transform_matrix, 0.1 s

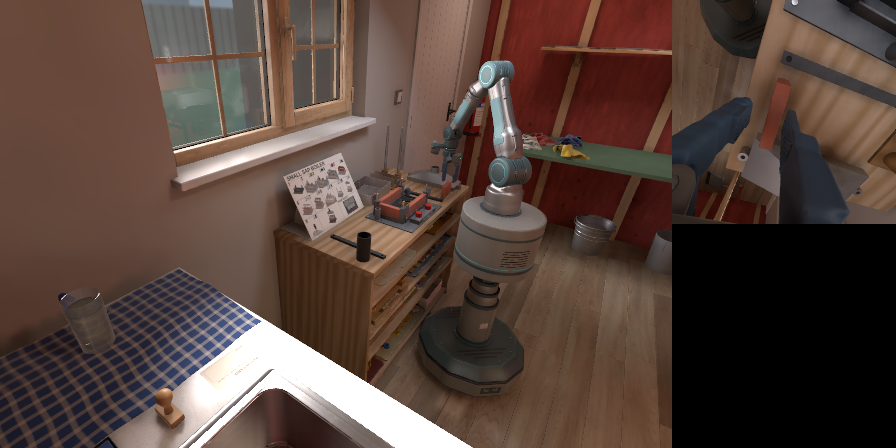R 445 103 102, 1 0 -100, 59 81 1, 40. Base. Camera -1339 847 822, 87 -7 -48, -8 -100 1
matrix: -0.808 0.589 0.011 0.445 0.589 0.808 0.000 0.103 -0.009 0.007 -1.000 0.102; gripper: 0.040
base: 0.000 0.000 0.000

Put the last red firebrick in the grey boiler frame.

matrix: -0.808 0.589 0.011 0.445 0.589 0.808 0.000 0.103 -0.009 0.007 -1.000 0.093
